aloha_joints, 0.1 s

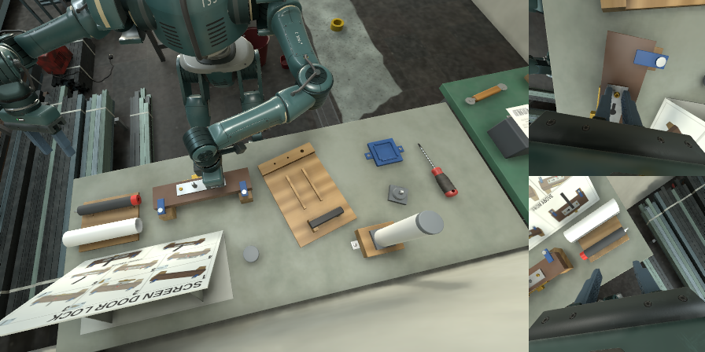R joints 59 72 -36 119 -104 101 48, 436 -363 213, 37 -6 -93, -18 -98 0, 56. L joints 84 17 -86 83 -96 91 163, 493 36 82, 0 0 -100, 99 12 0, 18. Torso joints 323. Base. Camera 765 180 740, -39 -1 -92, 5 100 -3
[1.462, 0.300, -1.507, 1.449, -1.681, 1.586, 2.839, 0.16, 1.025, 1.264, -0.631, 2.081, -1.818, 1.761, 0.835, 0.51, 0.323, 0.000, 0.000, 0.000]

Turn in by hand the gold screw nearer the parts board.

[1.462, 0.301, -1.507, 1.449, -1.680, 1.586, 2.831, 0.00, 1.025, 1.264, -0.631, 2.081, -1.818, 1.761, 0.835, 0.51, 0.323, 0.000, 0.000, 0.000]
